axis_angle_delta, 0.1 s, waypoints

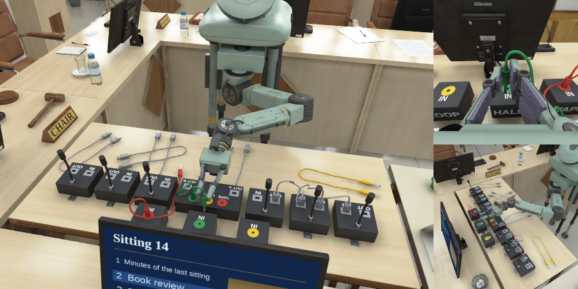R 964 10 140, 98 -5 -18, -5 -100 0, 13. Base. Camera 1645 162 827, -79 -14 -60, -19 98 1

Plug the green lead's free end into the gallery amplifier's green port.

position: 2.9 -0.5 -1.2; rotation: -0.08 0.00 -1.00 5.1; gripper: 0.0
base: 0.0 -0.1 0.0
